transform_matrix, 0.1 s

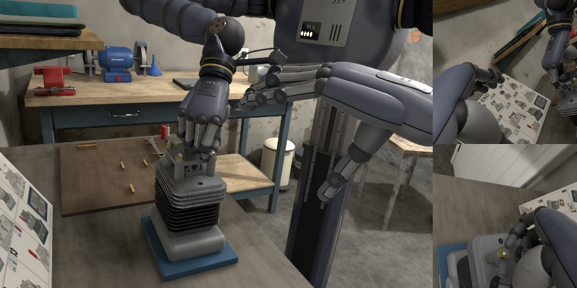R 492 -3 1053, 0 -1 -100, 90 43 -1, 10, tips 18 29 107, 18 64 108, 7 44 74, -10 40 66, -21 39 59. L 594 195 1166, 3 -65 -76, -4 76 -65, 96, tips 15 12 123, 21 -106 124, 4 -107 125, -13 -107 121, -28 -103 103. Base. Camera 895 335 1286, -72 -58 -36, -65 76 7
right matrix: -0.434 0.901 -0.003 0.492 0.901 0.434 -0.011 -0.003 -0.008 -0.007 -1.000 1.053; gripper: 0.010; thumb: 0.018 0.029 0.107; index: 0.018 0.064 0.108; middle: 0.007 0.044 0.074; ring: -0.010 0.040 0.066; little: -0.021 0.039 0.059
left matrix: -0.999 -0.035 0.032 0.594 -0.048 0.763 -0.645 0.195 -0.002 -0.646 -0.763 1.166; gripper: 0.096; thumb: 0.015 0.012 0.123; index: 0.021 -0.106 0.124; middle: 0.004 -0.107 0.125; ring: -0.013 -0.107 0.121; little: -0.028 -0.103 0.103
base: 0.000 0.000 0.000

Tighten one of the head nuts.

right matrix: -0.512 0.859 0.002 0.493 0.859 0.512 0.000 -0.003 -0.001 0.002 -1.000 1.054; gripper: 0.004; thumb: 0.018 0.033 0.107; index: 0.018 0.060 0.108
left matrix: -0.999 -0.035 0.032 0.594 -0.048 0.763 -0.645 0.196 -0.001 -0.646 -0.763 1.166; thumb: 0.016 0.012 0.123; middle: 0.004 -0.106 0.125; little: -0.028 -0.105 0.103
